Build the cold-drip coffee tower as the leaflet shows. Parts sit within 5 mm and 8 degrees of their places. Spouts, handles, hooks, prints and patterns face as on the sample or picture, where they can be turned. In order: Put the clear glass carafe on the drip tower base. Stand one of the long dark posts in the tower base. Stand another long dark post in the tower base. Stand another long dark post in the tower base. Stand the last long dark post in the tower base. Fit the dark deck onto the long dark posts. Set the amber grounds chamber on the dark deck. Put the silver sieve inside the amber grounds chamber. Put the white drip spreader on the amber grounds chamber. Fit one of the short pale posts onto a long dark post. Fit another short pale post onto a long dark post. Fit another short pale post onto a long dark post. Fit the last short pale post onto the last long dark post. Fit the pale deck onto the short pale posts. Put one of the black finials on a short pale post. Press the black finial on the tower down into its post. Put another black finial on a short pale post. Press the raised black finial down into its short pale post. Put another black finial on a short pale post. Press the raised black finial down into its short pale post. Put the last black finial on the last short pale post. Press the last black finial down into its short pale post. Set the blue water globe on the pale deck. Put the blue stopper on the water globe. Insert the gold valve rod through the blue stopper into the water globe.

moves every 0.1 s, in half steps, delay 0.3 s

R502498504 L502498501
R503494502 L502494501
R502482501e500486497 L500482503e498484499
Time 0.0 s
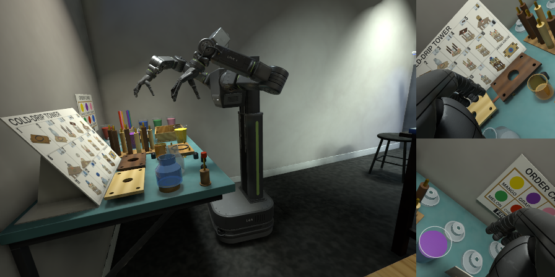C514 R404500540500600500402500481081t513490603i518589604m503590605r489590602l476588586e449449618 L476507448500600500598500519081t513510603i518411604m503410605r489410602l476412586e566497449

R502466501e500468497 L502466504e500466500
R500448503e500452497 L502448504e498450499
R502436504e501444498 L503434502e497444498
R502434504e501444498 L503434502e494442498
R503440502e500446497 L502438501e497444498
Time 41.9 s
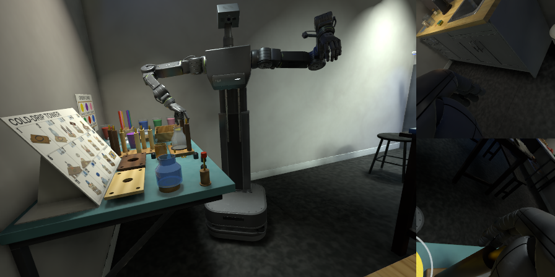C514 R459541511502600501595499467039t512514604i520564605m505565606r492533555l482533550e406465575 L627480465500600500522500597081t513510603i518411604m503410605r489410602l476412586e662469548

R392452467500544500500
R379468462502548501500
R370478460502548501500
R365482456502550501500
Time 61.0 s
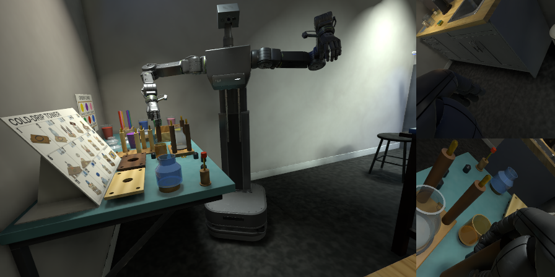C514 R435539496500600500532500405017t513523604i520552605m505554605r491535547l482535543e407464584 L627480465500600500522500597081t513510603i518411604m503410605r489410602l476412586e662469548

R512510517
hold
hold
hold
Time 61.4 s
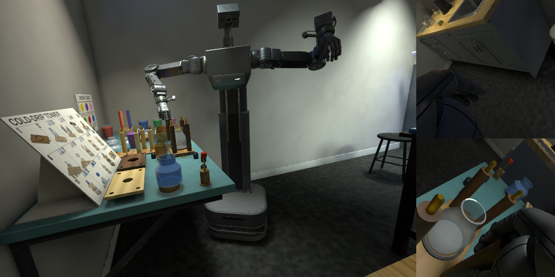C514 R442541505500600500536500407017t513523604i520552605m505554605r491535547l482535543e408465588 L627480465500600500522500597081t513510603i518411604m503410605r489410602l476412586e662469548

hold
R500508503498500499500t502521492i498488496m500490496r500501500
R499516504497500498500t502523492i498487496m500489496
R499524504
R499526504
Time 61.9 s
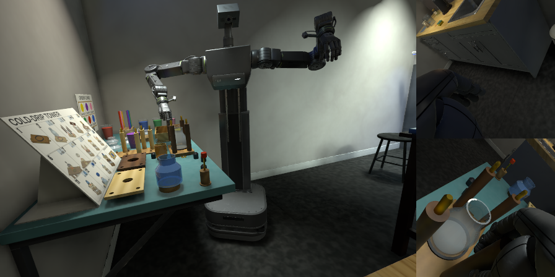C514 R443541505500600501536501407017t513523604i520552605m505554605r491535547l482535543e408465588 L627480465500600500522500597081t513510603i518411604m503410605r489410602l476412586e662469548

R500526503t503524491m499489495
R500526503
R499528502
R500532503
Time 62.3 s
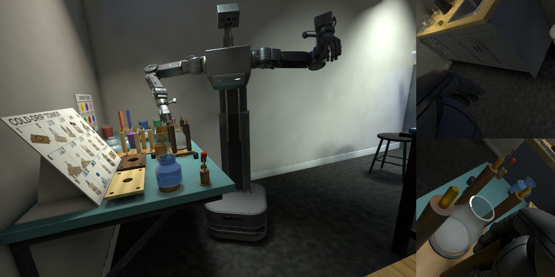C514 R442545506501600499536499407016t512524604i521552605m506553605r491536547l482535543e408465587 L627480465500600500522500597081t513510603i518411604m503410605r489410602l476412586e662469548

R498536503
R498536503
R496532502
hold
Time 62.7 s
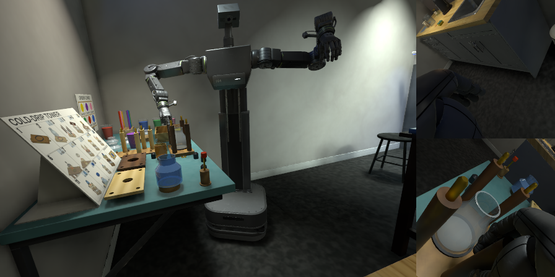C514 R443548506501600499536499407016t512524604i521551605m505553605r491536547l482535543e407465585 L627480465500600500522500597081t513510603i518411604m503410605r489410602l476412586e662469548

hold
hold
hold
R495508504t503521493i498491497m500491497
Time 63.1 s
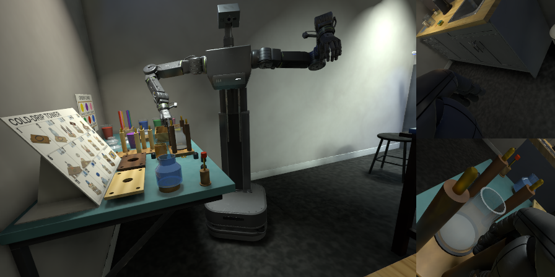C514 R443550506501600499536498407016t512523604i521550605m505553605r491536547l482535543e407466583 L627480466500600500522500597081t513510603i518411604m503410605r489410602l476412586e662469548

R495500504t503518494i498492497m500492497
R496498502500500500500t502517495i498493497m500493497
R496498502t502515496m500493498
Ri498493498
Rt502514496m500493498
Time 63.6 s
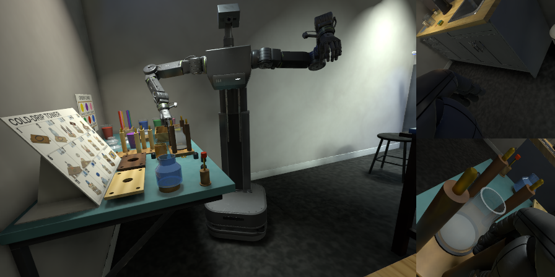C514 R443550506501600499536499407016t512523604i521550605m505553605r491536547l482535543e407466583 L627480465500600500522500597081t513510603i518411604m503410605r489410602l476412586e662469548

hold
Rt501513496m500493497
Rt501510498i499495498m500495498
Rt500503499i500498499m500498499
Rt500499500i500501500m500501500
Rt500499500i500501500m500501500
Rt500498500i500502500m500502500
Rt500498500i500502500m500502500
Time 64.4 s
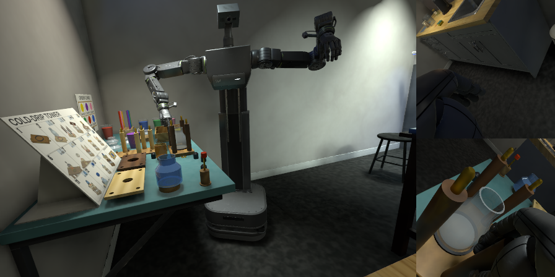C514 R443550506501600499536499407018t512522604i521552605m505554605r491536547l482535543e407465584 L627480465500600500522500597081t513510603i518411604m503410605r489410602l476412586e662469548

Rt500495500i500507500m500506500r500499501l500500501
Rt500490500i499513500m500510500r500499504l501498502
Rt500486500i499516500m500514500r500499503l500499504
Rt500483500i499518500m500517500r500499506l500499503
Rt500482500i500517500m500517500
Rt500489500r500499504l500500503
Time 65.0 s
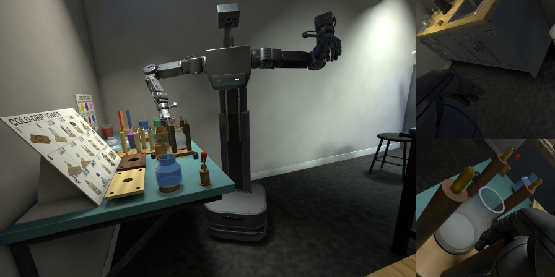C514 R442550506501600499536499407031t512517605i521560606m505561605r492535549l482534544e407465584 L627480465500600500522500597081t513510603i518411604m503410605r489410602l476412586e662469548

Rr500500502
hold
R499498502
R500482503l501500501
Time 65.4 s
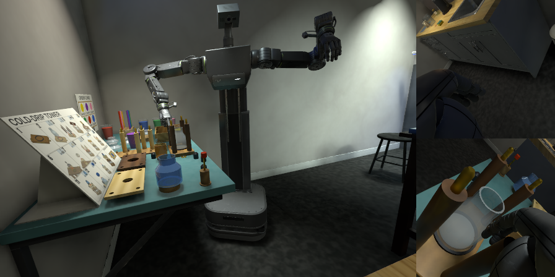C514 R442550506501600499536499407072t512496605i520581606m505581606r492534554l482533547e407465584 L627480465500600500522500597081t513510603i518411604m503410605r489410602l476412586e662469548

R500462500
R496428495
R491406486500502500500
R486410475500510500500
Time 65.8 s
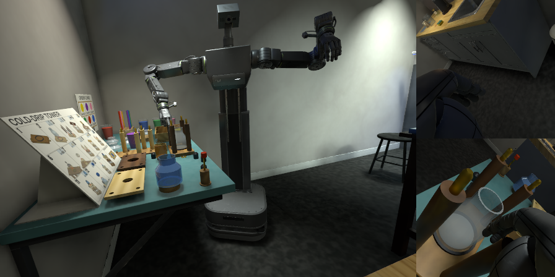C514 R442549506501600499536499407073t512496605i520582606m505582606r492534555l482533549e407465584 L627480465500600500522500597081t513510603i518411604m503410605r489410602l476412586e662469548

R482430464500522500500
R478458459501534498500
R475478456500542500500
R475492454500548500500
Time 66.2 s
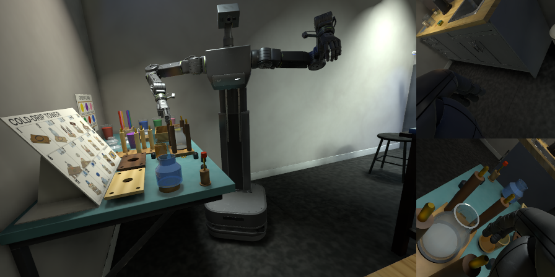C514 R441535503501600499533499406074t512496605i520582606m505582606r492534555l482533550e408464590 L627480465500600500522500597081t513510603i518411604m503410605r489410602l476412586e662469548

R472502451500550500500
R471510446500550500500
R470514443499550502500
R470518440499550502500
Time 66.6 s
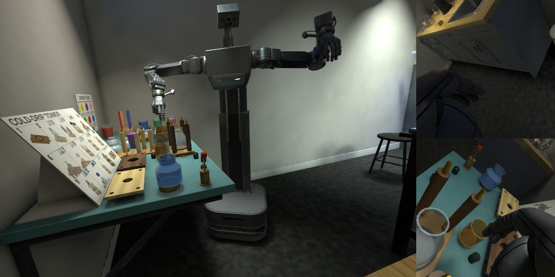C514 R437532496501600500511500401074t512496605i520582606m505582606r492534555l482533550e407464586 L627480465500600500522500597081t513510603i518411604m503410605r489410602l476412586e662469548

R468518439497550500500
R468520439497548500500
R467520440499548502500
R469522442500550500500e508504416
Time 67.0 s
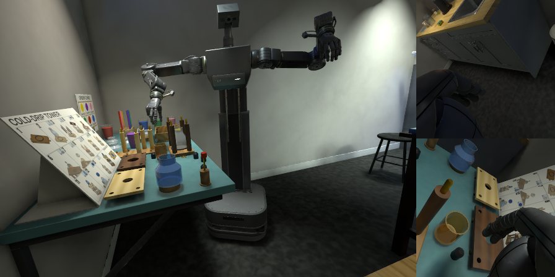C514 R432534486501600500483500401074t512496605i520582606m505582606r492534555l482533550e406464575 L627480465500600500522500597081t513510603i518411604m503410605r489410602l476412586e662469548

R469520442500550500500
R467520440499550502500
R467520440499548502500
R467522440499548502500
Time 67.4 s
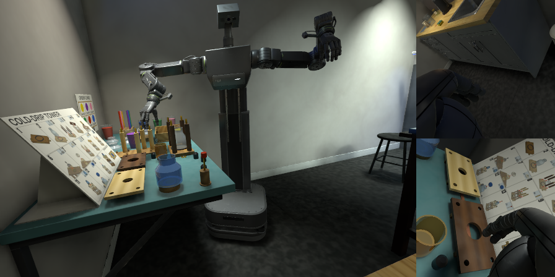C514 R426538475501600500454500411074t512496605i520582606m505582606r492534555l482533550e407465560 L627480465500600500522500597081t513510603i518411604m503410605r489410602l476412586e662469548

R467520440500550500500
R468520439500550500500
R469522442500550500500
R469522442499550502500
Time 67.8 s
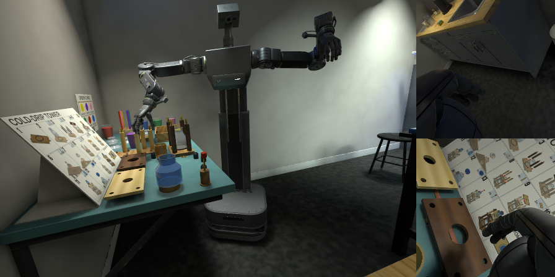C514 R421541466501600500434500425074t512496605i520582606m505582606r492534555l482533550e409467551 L627480465500600500522500597081t513510603i518411604m503410605r489410602l476412586e662469548

R471524446500548503500
R473528450500548503500e550522420
R478536456500546500500
R479556462500538500500
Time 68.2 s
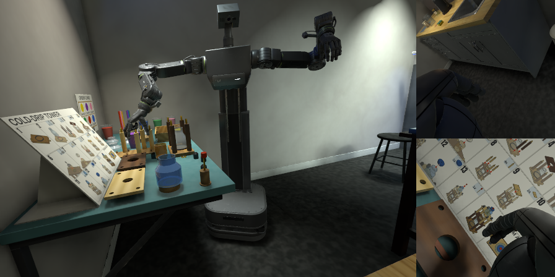C514 R415546455500600500414500449074t512496605i520582606m505582606r492534555l482533550e416471535 L627480465500600500522500597081t513510603i518411604m503410605r489410602l476412586e662469548

R481572466500526500500
R487576478
R491566488
R497542498
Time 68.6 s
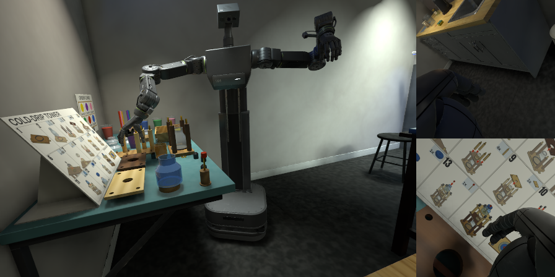C514 R412552449501600501405501468074t512496605i520582606m505582606r492534555l482533550e422474526 L627480465500600500522500597081t513510603i518411604m503410605r489410602l476412586e662469548

hold
hold
R499502502
hold
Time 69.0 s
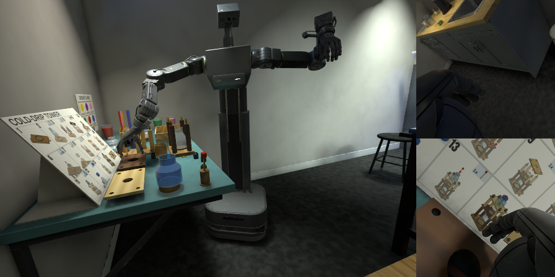C514 R411562447501600501404501472074t512496605i520582606m505582606r492534555l482533550e429482521 L627480465500600500522500597081t513510603i518411604m503410605r489410602l476412586e662469548

hold
hold
Rt501496499i500505498m500502499r500500501
Rt501487496i499514494m500510497r499501513l500499506
Rt500479491i498522488m499518492r497521536l499505524
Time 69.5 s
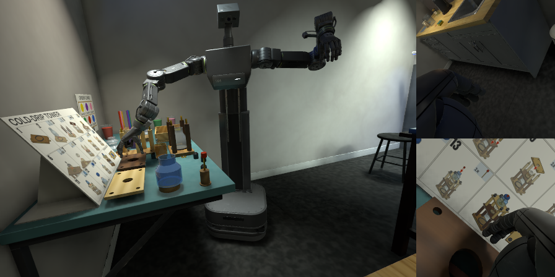C514 R411562446500600500404501471074t512496605i520582606m505582606r492534555l482533550e429482520 L627480465500600500522500597081t513510603i518411604m503410605r489410602l476412586e662469548

Rt498478487i498522486m498520490r496555538l495533538
Rt499484487i499515489m498518489r498575518l492567519
Rt500492492m499512492r500559498l491564500
Rt501497496r502529490l496540484
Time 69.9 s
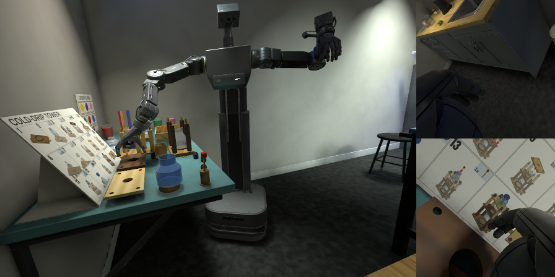C514 R411562446500600500404501471081t513481600i519599598m505595601r490541581l482533565e429482520 L627480465500600500522500597081t513510603i518411604m503410605r489410602l476412586e662469548

Rm500503498r501509494
R500500503t501502502i499498502m500497502r500498502l502502497
R502510501i499499500m500500501
R502520501499500502500t500504503i499498502m500499501
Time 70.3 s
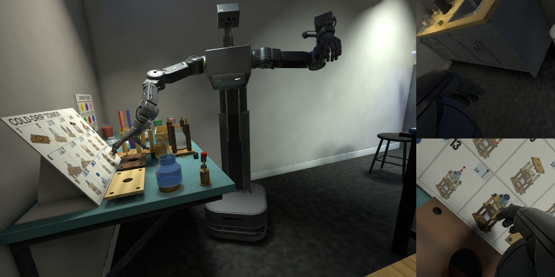C514 R411562446500600500404501471081t512469589i518610590m503610591r489609589l474601575e429482520 L627480465500600500522500597081t513510603i518411604m503410605r489410602l476412586e662469548

R502532501t500503503i500497504m500497503
R500536503t500502501i500500501m500499500
R500536503t500500501i500499501m500498501
R500530503i500497502
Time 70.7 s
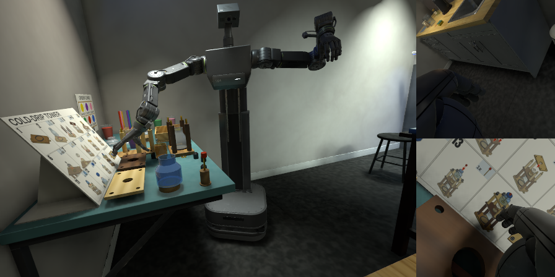C514 R411564446500600500404500471081t513472592i517608591m503609592r489607592l476600576e430483520 L627480465500600500522500597081t513510603i518411604m503410605r489410602l476412586e662469548

R500520503t500503502i500495503m500498501
Rt500500499i500498501m500501500
Rt499500500m500499501
Rt500499500
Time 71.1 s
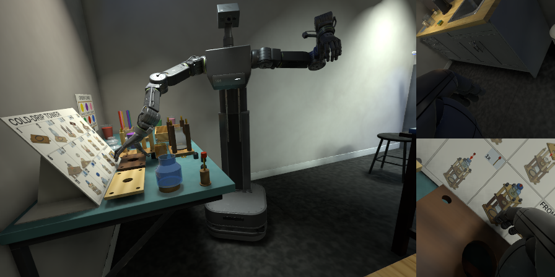C514 R411570446500600500404500471081t513473593i517606594m503607594r489606592l476600576e433487519 L627480465500600500522500597081t513510603i518411604m503410605r489410602l476412586e662469548

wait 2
Rt500502501i500498502m500498502r500497502l501497503
Rt500505503i500496503m500495503r500494504l501495505
Ri500495503m500495503l500495505
Ri500495504m500495504r500495504l500495504
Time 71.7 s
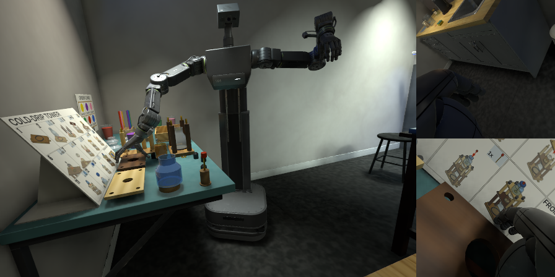C514 R411571446500600500404500471081t513474594i517605594m503606595r489606592l476600576e433488519 L627480465500600500522500597081t513510603i518411604m503410605r489410602l476412586e662469548

Ri500496503m500496503r500495503l500496503
Rt500502501i500496503m500496503r500495503l500496503
Rt500502501i500499500m500495503r500495503l500496503
Rt500503502m500495503r500495503l500496503
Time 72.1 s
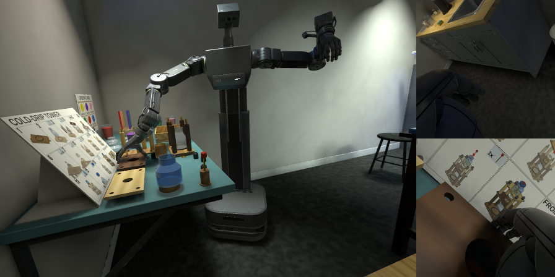C514 R411571446500600500404500471081t513478597i517600598m503600599r489600596l476593582e433488519 L627480465500600500522500597081t513510603i518411604m503410605r489410602l476412586e662469548

Rt500499500m500495503r500501500l500495503
Rt499503502i500496502m500499500r500498501l500500499
Rt499509503i500493503m500498499r500497501l500501499
Rt499515505i500491503m500497499
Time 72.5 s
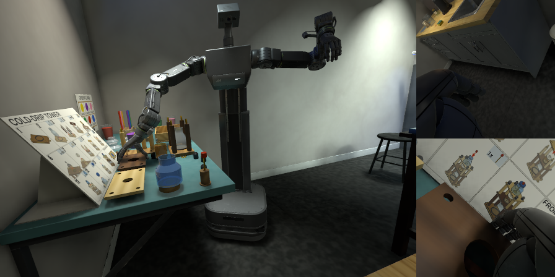C514 R411571446499600500404500471081t513480598i517598599m503596602r489596599l476589585e433488519 L627480465500600500522500597081t513510603i518411604m503410605r489410602l476412586e662469548

R499496502t499513504i500493503
R499482502498498499500i500492503m500495501r501496501
R499462502498494499500t499510503e477470508
R499428502500490500500t498510503e462450517
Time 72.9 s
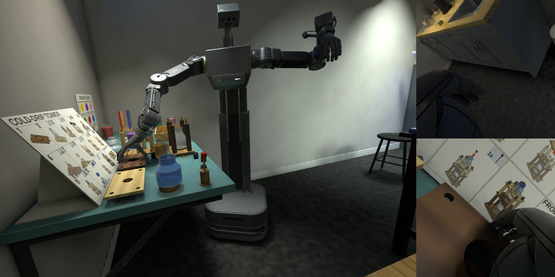C514 R411571446500600500404500471081t514482599i517597599m503597601r489596599l476589585e433488519 L627480465500600500522500597081t513510603i518411604m503410605r489410602l476412586e662469548

R500398503500486500500e452434524
R502374504500482500500e447426530
R509364504500480500500
R526362509500478500500
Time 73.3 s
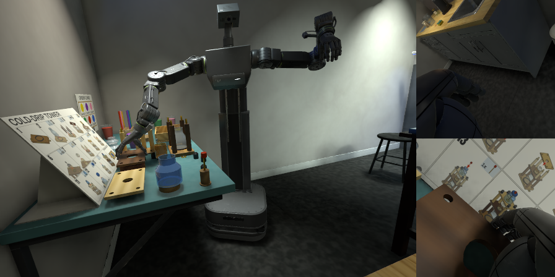C514 R411562446500600500406500467081t514482599i517597599m503597601r489596599l476589585e428481521 L627480465500600500522500597081t513510603i518411604m503410605r489410602l476412586e662469548

R549370514500478500500
R577390520501478498500
R602412527501478498500t497509503e486448512
R620436530501478498500e497440498
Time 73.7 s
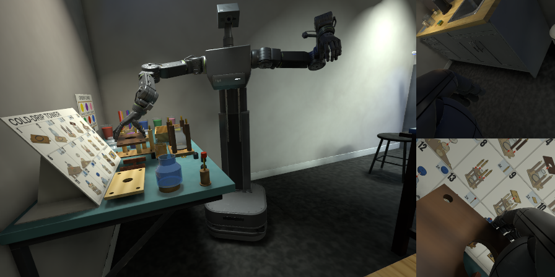C514 R414541447499600499410499456081t514482599i517597599m503597601r489596599l476589585e420470528 L627480465500600500522500597081t513510603i518411604m503410605r489410602l476412586e662469548

R630452533500478500500e512430481 Le500492500
R636462535501478498500e522424471
R638468539501480498500e536418459 Le501502496
R637468538501480498500e546420455
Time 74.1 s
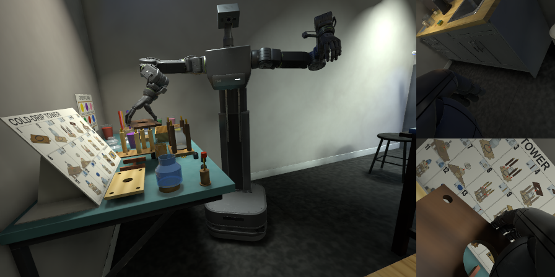C514 R432529451500600499416499446081t513482599i517597599m503596601r490596599l476589585e419461529 L627480465500600500522500597081t513510603i518411604m503410605r489410602l476412586e662469548

R637468538501480498500t499509503m501495502r500496502e557422450
R637468538503480500500e566424449
R637468538503480500500e574426448
R637468538501480498500t499508503r500495502e587424448
